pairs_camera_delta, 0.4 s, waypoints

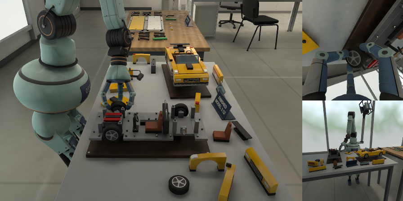R -119 22 931, 0 100 -3, -1 -3 -100, 42, tips 0 -19 141, 33 8 145, -33 9 145. Base. Camera 550, 0 -87 -49

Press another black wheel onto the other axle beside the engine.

position x=+0 y=+0 z=+0 grip=-4 thumb thumb_x=+0 thumb_y=-13 thumb_z=+5 index index_x=-4 index_y=+2 index_z=+1 middle middle_x=+4 middle_y=+2 middle_z=+1 | base forward=+0 left=+0 turn_left=+0.0
